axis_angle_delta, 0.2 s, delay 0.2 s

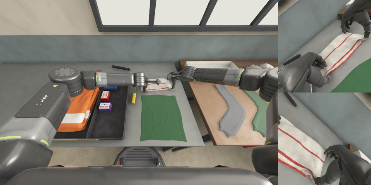R 595 -248 15, 3 1 -100, 99 13 3, 80, tips 15 -3 123, 21 92 125, 4 92 125, -13 93 122, -27 91 108. L 538 -46 16, 0 -9 -100, -99 14 -1, 30, tips 15 -24 125, 21 -69 125, 4 -69 125, -12 -69 122, -27 -71 109. Base. Head 0 50. Camera 95 -1 558, 60 0 -80, 0 -100 0

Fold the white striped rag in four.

right position: 0.0 0.0 0.0; rotation: -0.18 -0.96 0.21 0.2; gripper: 7.7; thumb: 0.1 0.4 0.1; index: 0.0 0.0 0.0; middle: 0.0 0.0 0.0; ring: 0.0 0.0 0.0; little: -0.1 0.3 -0.2
left position: 0.0 0.1 -0.3; rotation: -0.01 0.91 0.41 0.3; gripper: 3.2; thumb: 0.0 0.0 0.0; index: 0.0 -0.1 0.1; middle: 0.0 -0.2 0.2; ring: 0.0 0.0 0.0; little: 0.0 0.0 0.0
base: 0.0 0.0 0.0
